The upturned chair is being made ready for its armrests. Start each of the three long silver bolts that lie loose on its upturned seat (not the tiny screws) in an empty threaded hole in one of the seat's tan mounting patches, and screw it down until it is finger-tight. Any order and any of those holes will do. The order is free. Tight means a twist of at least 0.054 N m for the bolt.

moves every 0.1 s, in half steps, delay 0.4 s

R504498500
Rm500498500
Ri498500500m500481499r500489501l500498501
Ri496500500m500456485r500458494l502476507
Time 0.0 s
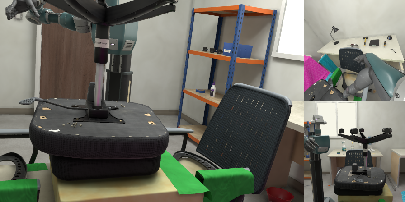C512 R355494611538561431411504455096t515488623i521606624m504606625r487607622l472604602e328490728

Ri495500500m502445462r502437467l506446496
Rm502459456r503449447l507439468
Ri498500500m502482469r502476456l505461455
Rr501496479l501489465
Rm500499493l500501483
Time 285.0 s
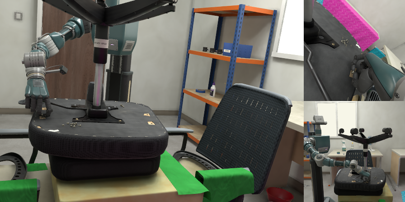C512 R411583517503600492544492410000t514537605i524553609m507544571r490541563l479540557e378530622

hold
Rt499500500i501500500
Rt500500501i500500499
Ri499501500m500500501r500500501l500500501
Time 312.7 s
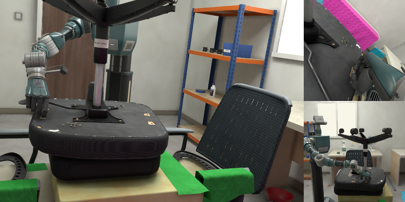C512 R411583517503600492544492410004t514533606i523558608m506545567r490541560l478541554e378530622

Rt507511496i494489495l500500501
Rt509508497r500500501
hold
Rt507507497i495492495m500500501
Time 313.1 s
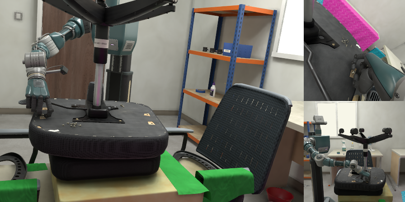C512 R411583517503600492544492410000t510536606i526553607m506545569r490541561l478541555e378530622

Rt507508496
Ri495492494r500500501l501500501
Rt508508495
hold
Rt508509495
hold
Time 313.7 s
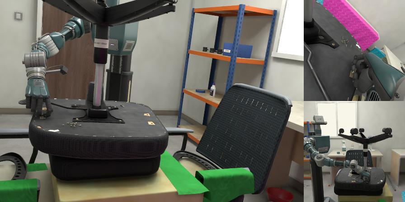C512 R411583517503600492544492410000t513538606i525552608m506545570r490541562l478540556e378530622

Rt504497500i494502500
Rt504496500i494504500
Rt505495500i495506500
Rt501498499i499504499
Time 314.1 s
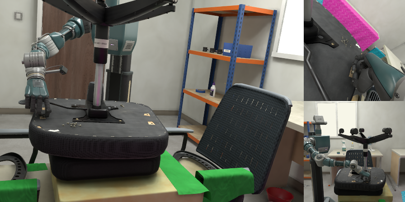C512 R410583516503600492543492410000t515538606i524553608m506545570r490541563l479540556e378530622

Rt496499500i504502500
Rt492501500i508498500
Rt491502501i508496500
Rt494503500i504496499
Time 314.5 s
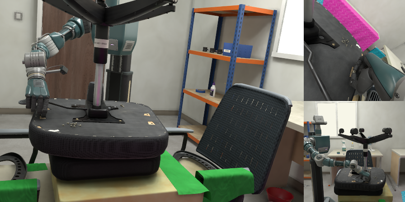C512 R411583517503600492544492410005t519532606i519559608m506545570r490541563l479540556e378530622

Rt500506499i498493498
Rt506510497i494490496
Rt508511496i494489495
Rt508507498i496492496
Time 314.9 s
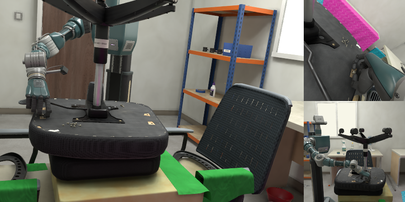C512 R411583517503600492544492410002t509534606i527556608m506545570r490541563l479540556e378530622

Rt508507497
hold
Rt507508496i499492495
Rt507508495
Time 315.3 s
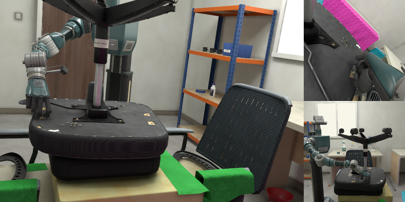C512 R411583517503600492544492410000t511538606i524552608m506545570r490541563l479540556e378530622

Ri499491494
R507500505
Rt507508495
hold
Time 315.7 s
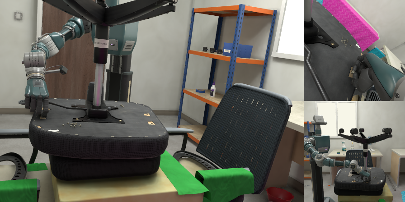C512 R411583517503600492543492410000t514538606i522553608m506545570r490541563l479540556e378530622

Rt504505496i495495496
Rt504500499i494501499
Rt504495500i494506499
hold
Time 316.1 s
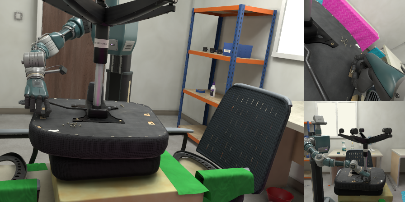C512 R410583516503600492543492410000t516538606i525552608m506545570r490541563l479540556e378530622

Rt502497500
Ri500501500
Rt499500500
Rt500501500
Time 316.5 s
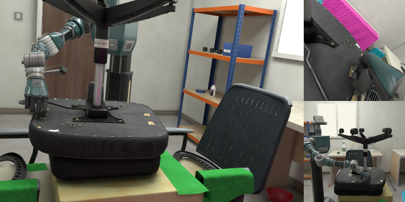C512 R411583517503600493544492410002t518534606i519557608m506545570r490541563l479540556e378530622

R501498503t499500500i500501500m500500501r500500501l500499501
Ri499503500m500499504r500499503l500499503
Rt499500501l500499503
Rt499504501i500496501r500499502
Rt499505500i500496500
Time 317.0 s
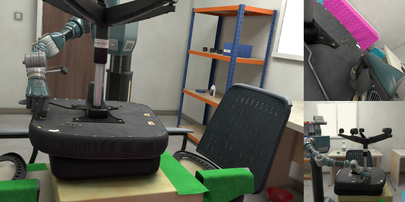C512 R411583517503600492544492410005t519532606i519559607m506545570r490541563l479540557e378530622

Rt500501500i501495500
Rt500499500i500495500
hold
Rt500501499i500499499
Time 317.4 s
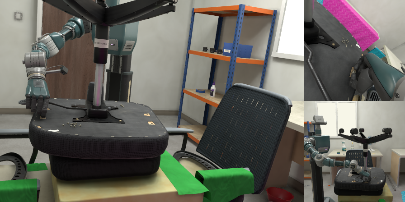C512 R411583517503600492543492410002t517534607i518558608m507544574r490540566l479539559e378530622

Rt501507496i501496496m500500498r500501498l500500498
Rt502512494i502492494m500500497r500500497
Rt501512494i502490494m500500497l501500497
R504498502t501512494i502489494m500500497r500500497
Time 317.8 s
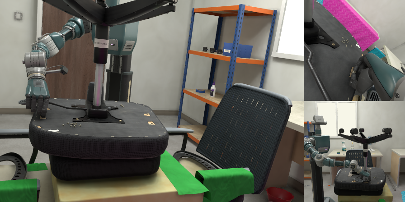C512 R411583517503600492543492410001t517534606i519555608m507544573r490540565l479539559e378530622

Rm500500497r500500497l501501498
Rt502512494m500500497r500500497l501501498
Rm500500497r500500497l500500498
Rm500500497l500500498
Rm500500497r500501497l500500498
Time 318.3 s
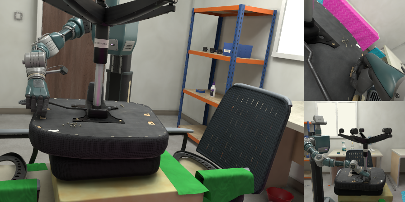C512 R411583517503600492543492410000t517536606i520554607m507544569r490540561l479539556e378530622

hold
Rm500501497l500501498
hold
Rr499501499
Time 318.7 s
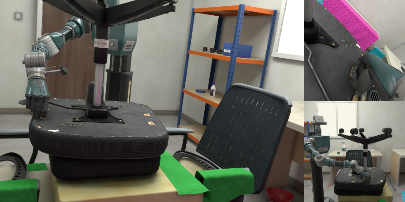C512 R411583517503600492543492410000t517536606i520554607m507544566r491540559l479540554e378530622

hold
hold
Rt508511494r500501499l500501499
hold
hold
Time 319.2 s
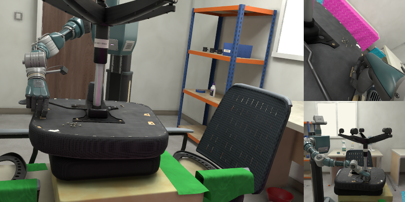C512 R411583517503600492543492410000t517536606i520554607m507545563r490542556l478541551e378530622

Rt506511494
Rt505511494
Rt504508496
Rt505505497
Rt502504498i501495497
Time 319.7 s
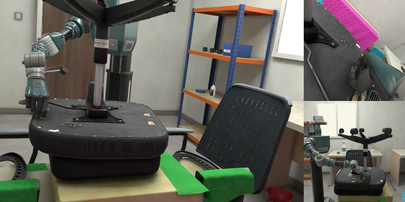C512 R412583517504600492544492410000t526537605i520553607m507545563r490542556l478542551e378530622

Rt499503498
hold
Rt498502499
hold
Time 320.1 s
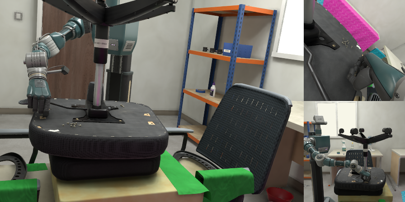C512 R412583517503600492544492410000t531544601i521550605m507545563r490542556l478542551e378530621

R494500504i499497498
R494496504
R494490504
R494484504i499497498
R495478502
R496474500i499497498
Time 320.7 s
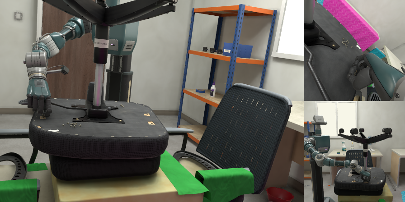C512 R412583517503600492544492410000t531544601i522550605m507545563r490542556l478542551e378530621

R496470500e493484497
Re493484497
hold
hold
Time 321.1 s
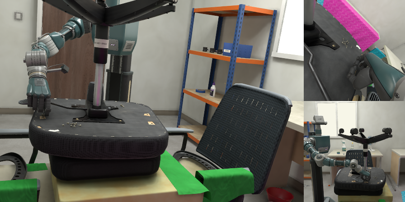C512 R412581517503600493544493410000t530545601i521552608m507545563r490542556l478542551e377530622

R502500501
hold
hold
Rt488491506i499502499m500499508r500498508l501498507
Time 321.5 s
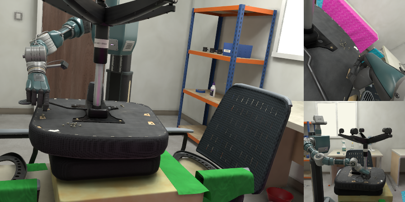C512 R411578517503600492543492410000t530546600i521551607m507545563r490542556l478542551e375528621

Rt489486507i498511501
R502500501t492485507i498513501
Rt495490503i498510500m500500506
R504498502t498495500r500500502l500500502
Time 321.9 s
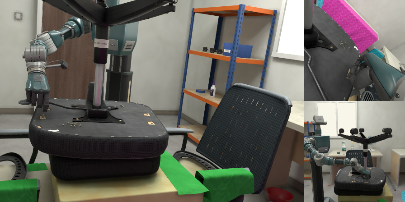C512 R411578517503600492544492410000t527543602i520552607m507544567r490541560l479540554e375528621

Rt498498499r500500502
Rr500500502
Rl500499501
hold
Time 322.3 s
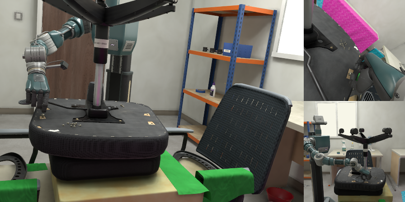C512 R411578517503600492544492410009t519530607i518564607m507544574r490540564l479540558e376528621

hold
R501474513501502498500
R500450526502506496500
R496438555502508494500
R495446583504510495500
R497466605505510493500
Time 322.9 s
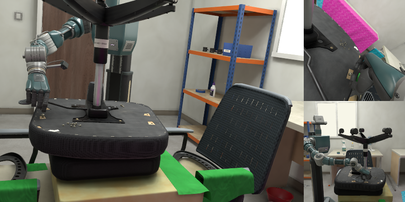C512 R411577518504600493543492410010t518529606i518564607m507544575r490540566l478539560e374528622

R503486612505510493500e427518565
R506502615507510494500
R508504614507510494500
R507504616507510494500
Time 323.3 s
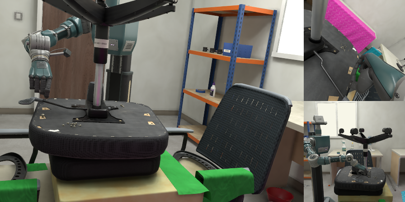C512 R410566532507600494537492407010t518529606i518564607m507544575r490540566l478539560e359529631

R506502615505510493500
R510504615505510493500
R519508610507510494500
R546516591507510494500e493522532
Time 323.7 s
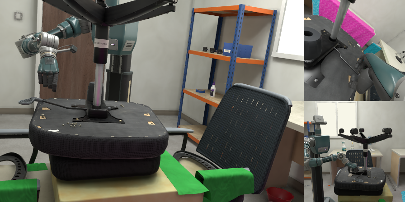C512 R411566555510599497529494405010t518529606i518564607m507544575r490540566l478539560e347534645

R577524570507510494500
R597530552507508494500
R602530545505508493500
R603530544505510493500
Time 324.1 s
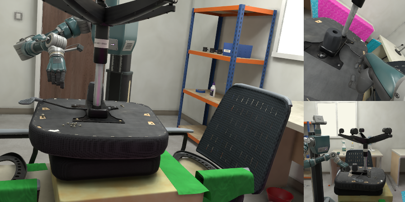C512 R415568577514599498522495403010t518529606i518564607m507544575r490540566l478539560e342538657

R599530544504510495500
R581524534503508497500
R557516524502506496500
R529508512
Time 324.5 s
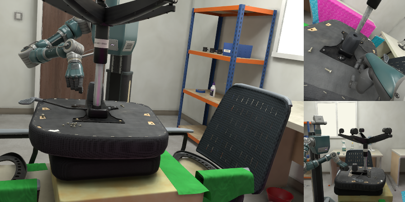C512 R438575588519598501514499401010t518529606i518564607m507544575r490540566l478539560e353548654

hold
hold
hold
hold
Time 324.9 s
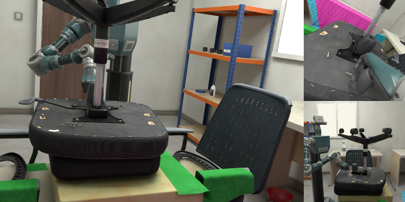C512 R447578592521598502510499401010t518529606i518564607m507544575r490540566l478539560e362555652

hold
hold
hold
R503502499
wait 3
R502504501500498500500
R499508502500496500500
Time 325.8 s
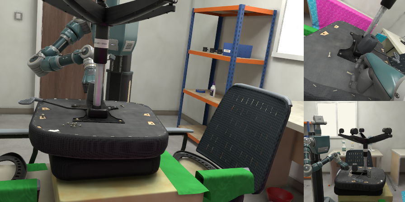C512 R447578592521598502511499401010t518529606i518564607m507544575r490540566l478539560e362555652

R497514501
R497518501500496500500
R500520500e494496504
R502518501
R504514502
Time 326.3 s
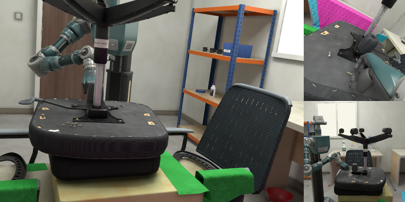C512 R447579592521598502512499401010t518529606i518564607m507544575r490540566l478539560e361555653

R504510502
hold
hold
hold
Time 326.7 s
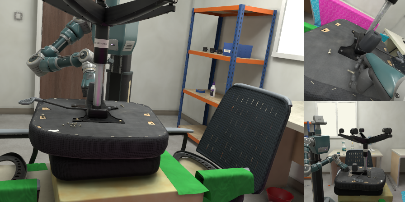C512 R447583592521598502514500401010t518529606i518564607m507544575r490540566l478539560e360555654

R501504503
R501506503
hold
hold
hold
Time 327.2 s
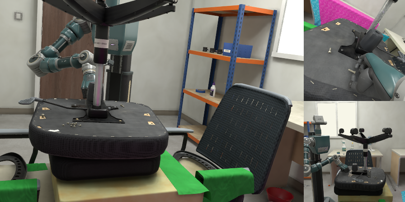C512 R447584592521598502514499401010t518529606i518564607m507544575r490540566l478539560e360555654

hold
R501500498
R500498496
hold
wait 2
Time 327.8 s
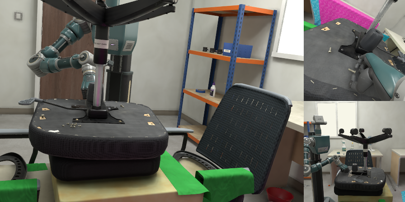C512 R446584592521598503514500401010t518530606i518564607m507544575r490540566l478539560e360555654

Rt500503500i500498500
Rt500505500i500496500
hold
Ri501496500
Rt500502500i501496500
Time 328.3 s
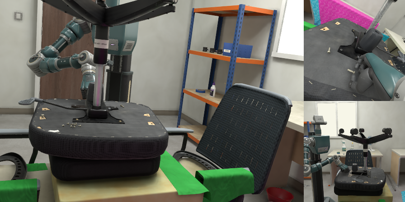C512 R446584591521598502513500401009t518530606i518564607m507544575r490540566l478539560e360555654

Ri501496500
Rt500502500i500496500
Rt500503500i499500500
Rt500500499i500499499m500500499
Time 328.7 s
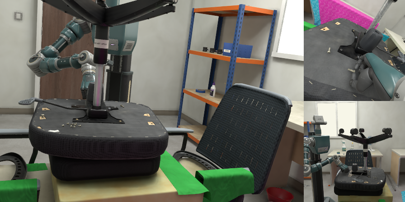C512 R446584591521598502513500401003t518534606i518560607m507544575r490540566l478539560e360555654

R502502501t500501499i500498499m500500497r500500497l501500497
hold
Rt500502499i500497499m500500497r500500497
Rm500500497r500500497l500500497
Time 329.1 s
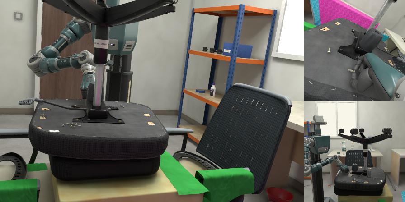C512 R446584591521598502514500401000t518536606i518557608m507544575r490540566l478539560e360555654

R502502501m500500497
Rm500500497r500501498l500501498
Rm500500497r500501498
hold
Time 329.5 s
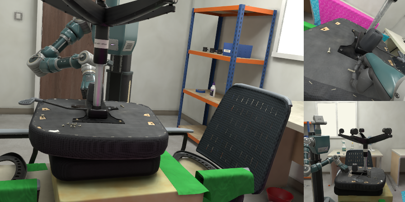C512 R446584591521598502514499401000t518535606i519556607m507544571r490540562l479539556e360555654

hold
hold
hold
R502494501
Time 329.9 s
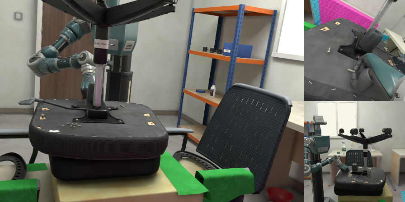C512 R446584591521598502513500401000t518535606i519556607m507544567r490541559l479540554e360555654

R504488502
R504482502
R502478501t500502499i500497499r499501499l500501499
R502472501
R502470501
R504472502t500503500
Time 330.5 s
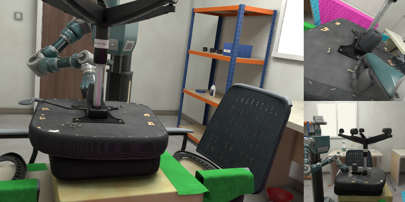C512 R446583591521598503514500401000t518535606i519556607m507544567r490541559l479540554e360555654

R503476499
R503484499t500503499
hold
hold
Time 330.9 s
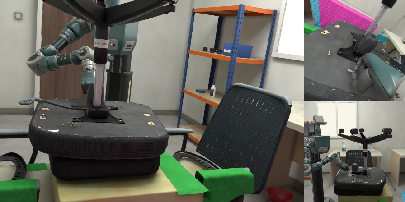C512 R446577592521598502514500401000t518536606i519555608m507544567r490542559l478541553e360553652

hold
R493488497495494507500
R481476494490488513500
R468478489486480518500
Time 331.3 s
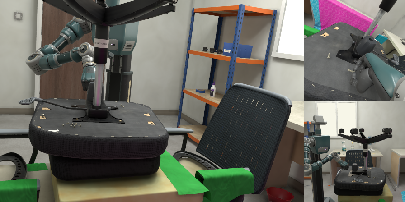C512 R446575591521598502514500401000t517536606i519556608m507544567r490542559l478541553e360553651

R460488487482476521500
R456494486480474522500
R456494486480476522500
R456496486480476522500
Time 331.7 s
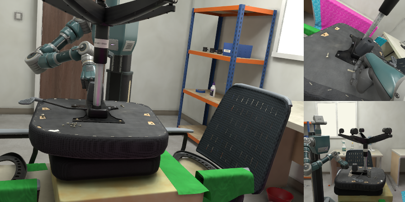C512 R442572590514599498521495402000t517536606i519556608m507544567r490542559l478541553e357549649

R456496486480474522500
R456496486480474522500e457462519
R458496487480474522500
R460498481480476522500
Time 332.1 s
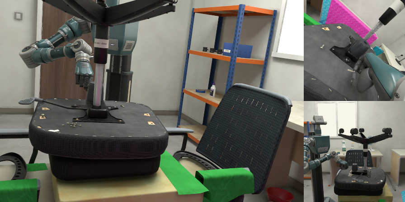C512 R432571586500599485540487409000t517536606i519556608m507544567r490542559l478541553e349543652

R466500477480476522500
R473502467480474522500
R478504460480474522500
R481504457480474522500
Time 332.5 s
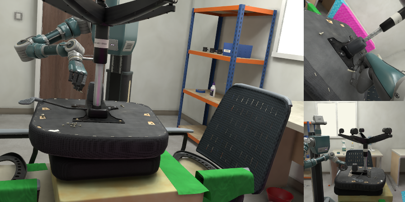C512 R423570583490596472556482419000t517536606i519556608m507544567r490542559l478541553e341536656

R483506458480476522500
R483504458480476522500
R483506458480474522500
R482506455480474522500
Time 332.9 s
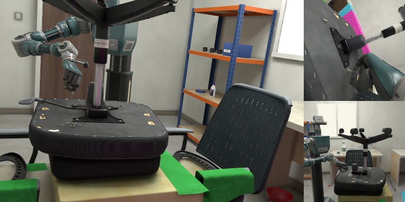C512 R417570575482588457572482433000t517536606i519556608m507544567r490542559l478541553e338531657

R481508457480474522500
R481506457480474522500
R480506455480476522500
R480510450480476522500
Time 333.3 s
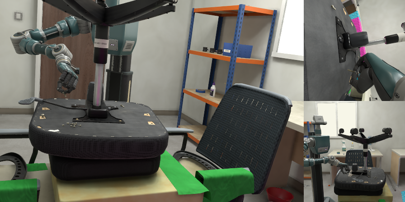C512 R413571565478578441585486450000t517536606i519556608m507544567r490542559l478541553e337527655

R480516446481478520500
R483518452488484512500
R491518464495492507500
R497512477
